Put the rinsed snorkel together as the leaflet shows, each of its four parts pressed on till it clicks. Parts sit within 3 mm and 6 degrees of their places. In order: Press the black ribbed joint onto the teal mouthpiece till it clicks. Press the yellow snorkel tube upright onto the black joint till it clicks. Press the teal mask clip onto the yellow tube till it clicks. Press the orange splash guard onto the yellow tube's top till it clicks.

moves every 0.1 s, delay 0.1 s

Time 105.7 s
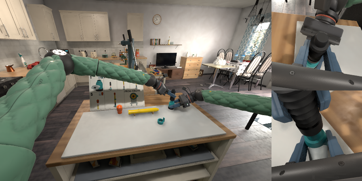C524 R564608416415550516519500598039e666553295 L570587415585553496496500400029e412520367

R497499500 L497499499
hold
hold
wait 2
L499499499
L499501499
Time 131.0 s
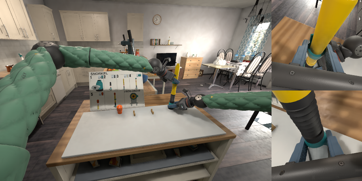C524 R565608418435550557566500575039e667531289 L569561416578555531537500407035e406512363

L499504498
L499504499
L499505499
L499508499
L499510500
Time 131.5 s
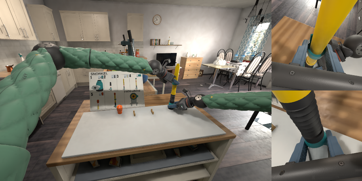C524 R565608418435550557566500575039e667532290 L570562416578554531537501407035e406513364

L499512500
L499514500499500501500
R499499500500500500500 L499500500500500500500
L500499500499500502500
hold
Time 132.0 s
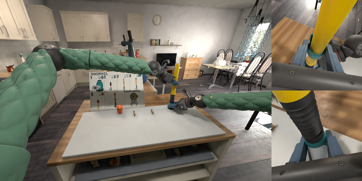C524 R565608418435550557566500575039e667532290 L570562417579553531536500407035e406514364

hold
hold
hold
L498498498
L499496498
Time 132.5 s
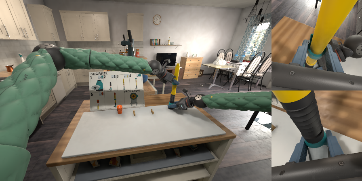C524 R565608418435550557566500575039e667531290 L570562416579554531536500407035e406514364

hold
hold
L498496498
hold
L498498498
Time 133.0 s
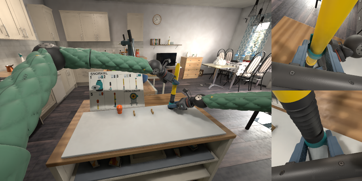C524 R565608418434549557566500575039e667532289 L570562416578554531536501407035e406513363

hold
R499500499
L499498499
L499498499500500500519
hold
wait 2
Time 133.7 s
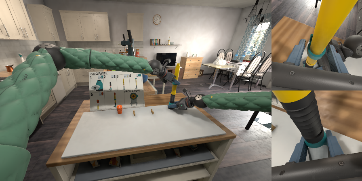C524 R565608418435550557566500575039e667531289 L570562416578554531536501407054e406513364

L498499498
L489492495
L477482491
L465480488499501500500
L457485487499503501500e463512491
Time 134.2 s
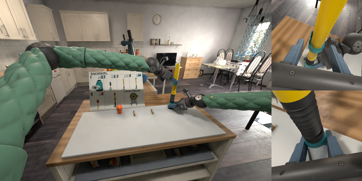C524 R565608418435550557566500575039e666531289 L561557413578554530536500407054e397513360

L449498490500506501500e457525491
L446511493500509501505e455540493
L443520495499510501500e454549492
L443521495499511501500e455549489
L443520495499511502500
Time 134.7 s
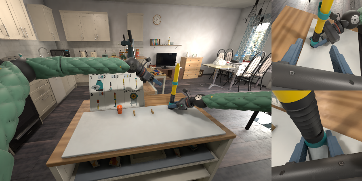C524 R565608418435550557566500575039e667531289 L532562410581556518521500402059e370530353

L443520494499511502500
L442521494500511502500
L442521494500511501500e467534479
L443521494499511501500e472527479
L443522495499511502500
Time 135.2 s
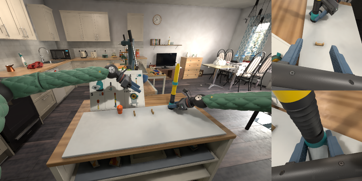C524 R565608418435550557566500575039e667532290 L501574407581559501502500400059e349548339

L444521495500511502500
L443521494500511502500
L443520494500511502500e481513479
L445519495500510502500e483510481
L454515496500509501500e489510487
